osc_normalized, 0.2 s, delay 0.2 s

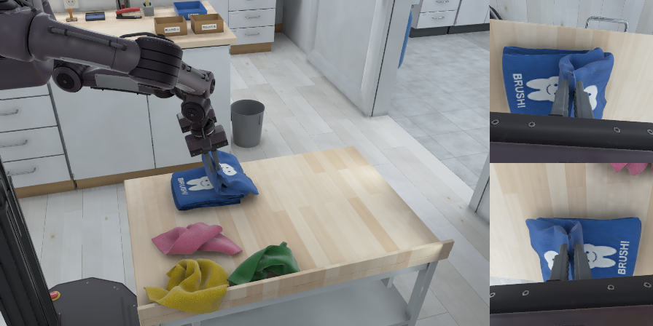R 521 -84 947, 22 0 -98, -98 3 -22, 7. L 524 53 947, 22 -1 -98, 98 -2 22, 7. Base. Camera 264 -1154 1713, 26 78 -56, 95 -30 2

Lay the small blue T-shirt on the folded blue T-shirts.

[-0.081, 0.003, -0.073, 0.000, -0.038, 0.011, 0.89, -0.075, 0.001, -0.072, 0.001, -0.037, 0.001, 0.89, 0.000, 0.000, 0.000]
